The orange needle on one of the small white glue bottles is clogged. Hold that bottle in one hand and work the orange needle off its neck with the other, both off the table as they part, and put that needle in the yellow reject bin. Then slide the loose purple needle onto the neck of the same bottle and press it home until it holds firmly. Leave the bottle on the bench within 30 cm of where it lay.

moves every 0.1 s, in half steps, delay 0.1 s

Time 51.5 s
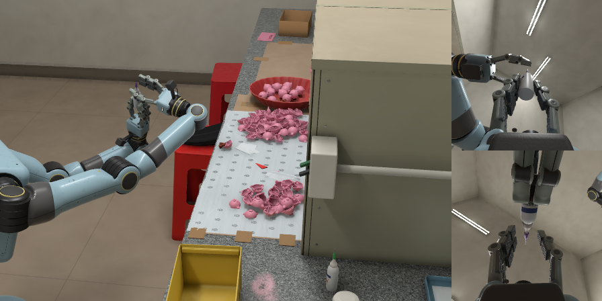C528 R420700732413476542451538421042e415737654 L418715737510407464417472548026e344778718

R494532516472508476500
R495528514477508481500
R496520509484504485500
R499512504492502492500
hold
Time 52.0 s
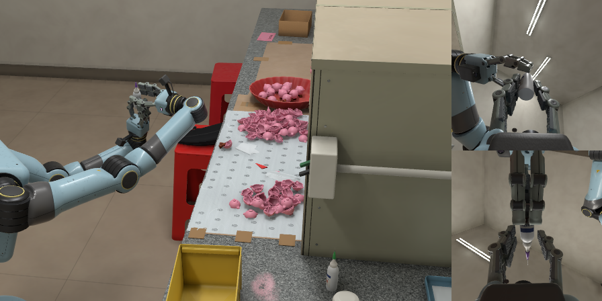C528 R419708735413500550453530417042e415735654 L418715737510407464417472548026e344778718

hold
R500498498500500500460
R498498499500500500460
R498498499500500500460
R498498500500500500465
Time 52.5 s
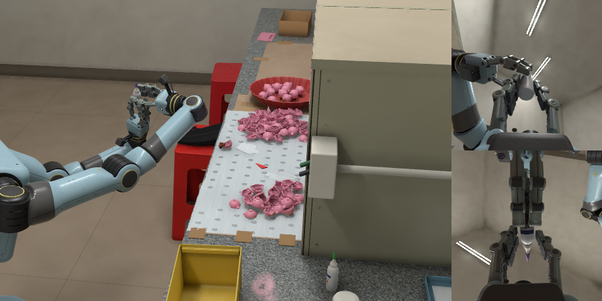C528 R419708735413501550453530417027e415736654 L418715737510407464417472548026e344778718

R500498500
hold
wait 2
L500500500500500500518
L499504502
L496524509
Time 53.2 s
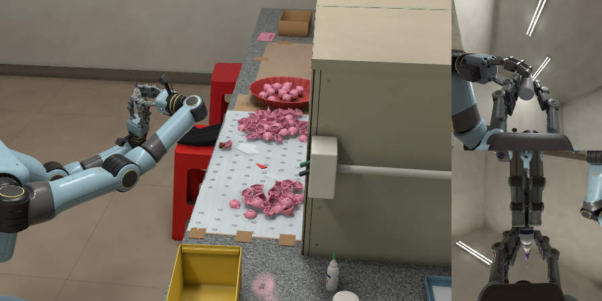C528 R419708736413501550453530417026e415735654 L418716738510407464417472548037e344778718

R500496498 L494546518
R504486491501502496500 L494558524
R508476484502504491500 L493554522
R520488481506508482500 L495532512
R531510482510512473500
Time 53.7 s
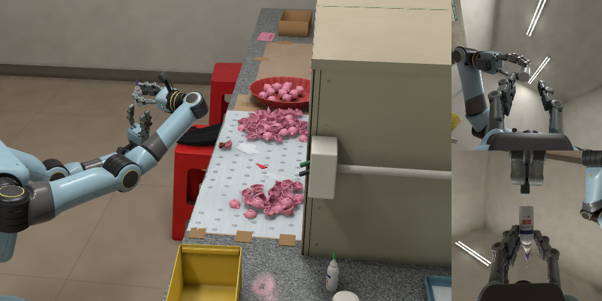C528 R422705733416508554452537420026e417735653 L416728743510407464417472548044e343777722

R540522480510514467500
R540522478508514465500
R540520478506514466500
R542520477506514464500
R545520475506514464500
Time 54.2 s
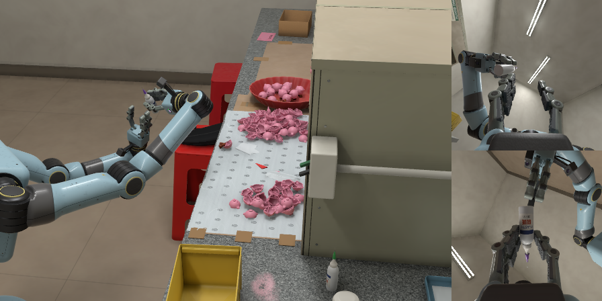C528 R432711728429527565456555429026e421738648 L416728743510407464417472548044e343777722

R547520474504514464500
R552520477500512465500
R555520482495512464500
R561520487491514465500
R564522493490516466500 L498500500
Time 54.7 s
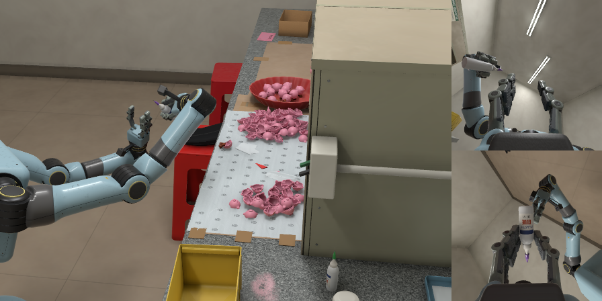C528 R449717722451550572469567432026e424737644 L416728743510407464417472548044e343777722

R568524500486516466500
R569526506482514467500
R565524505478512470500
R557524496474510471500
R550524486471506472500
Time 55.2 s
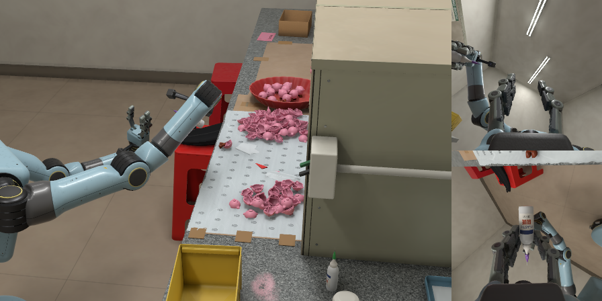C528 R464724722473571565479562424026e425724644 L416728743510407464417472548044e343777722

R545524475471502472500
R543526467471502472500
R546528462469502475500 L500498498
R549528457469500475500
R552526452471498472500
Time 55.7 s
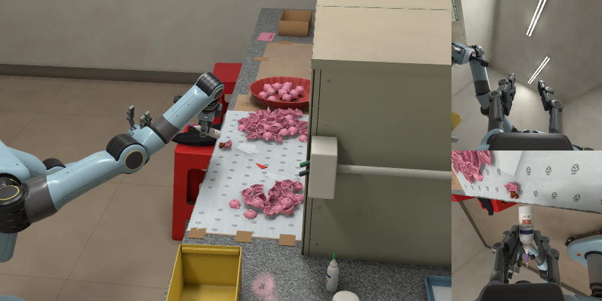C528 R477731714492590544490543410026e423711644 L416728743510407464417472548044e343777722

R555530445473498472500
R558530441471498472500
R558528432469498475500
R554520427469496475500
R552518426468496477500
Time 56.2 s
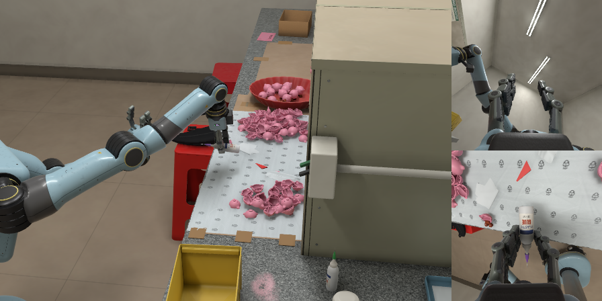C528 R492738697514597519500519402026e424713643 L416728743510407464417472548044e343777722

R548522427466498479500
R533536442473498484500
R520560464483498490500
R510566483
R502552493
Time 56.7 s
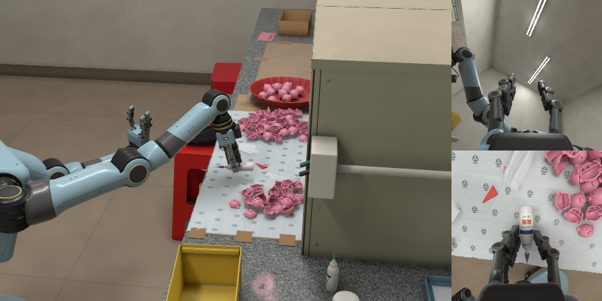C528 R501750685526597501503500400026e426727642 L417728743510407464417472548044e343777722

R498532499
R498520500
hold
hold
hold
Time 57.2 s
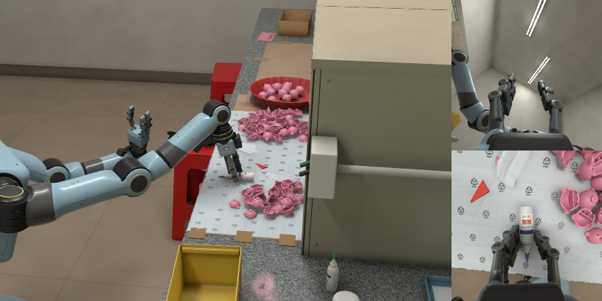C528 R501755684526597501503500400026e426732642 L416728743510407464417472548044e343777722

R498498499500500500519
R498496499
R500486500
R500474500
R499454502501500496500
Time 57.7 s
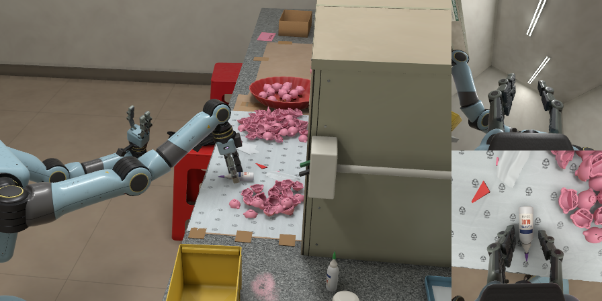C528 R501753684526597500503500400046e426729642 L416728743510407464417472548044e343777722

R499442504504500491500
R498440509511500485500
R494446510515500478500
R485454508517500475500
R478460503515500476500
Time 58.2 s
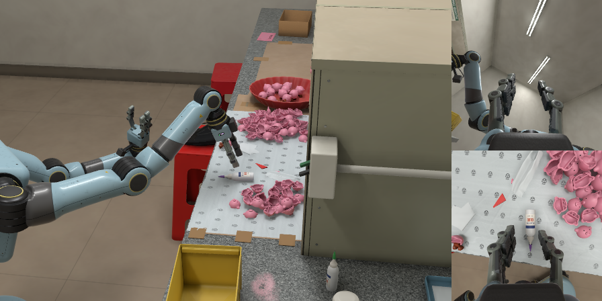C528 R499739686540591510504509400046e425735643 L416728743510407464417472548044e343777722

R477468499512500481500
R481478497509500487500
R489488497505500495500
R495496497
R498498500500500500500
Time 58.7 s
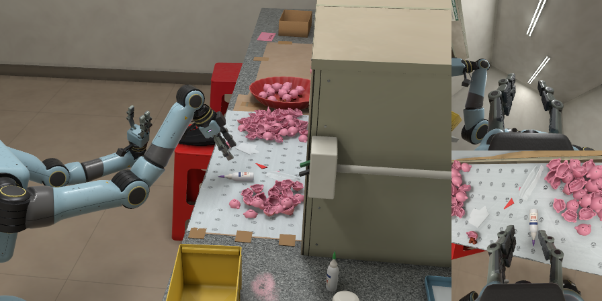C528 R495734686549585516505516401046e423743644 L416728743510407464417472548044e343777722

hold
hold
R500500498
hold
hold
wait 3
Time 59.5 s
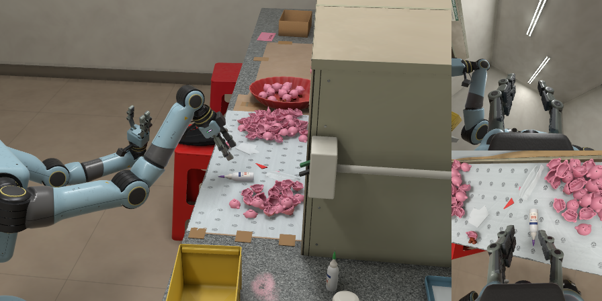C528 R496734686549585516505516401046e423743644 L416728743510407464417472548044e343777722

hold
hold
hold
hold
hold
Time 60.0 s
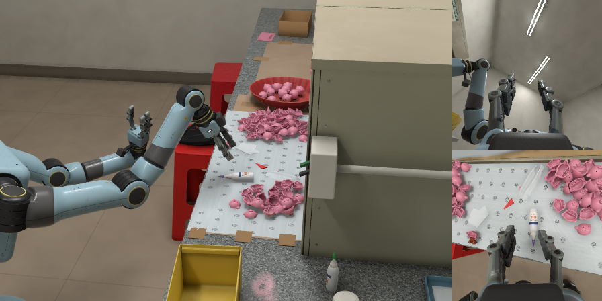C528 R496734686549585516505516401046e423743644 L416728743510407464417472548044e343777722

done
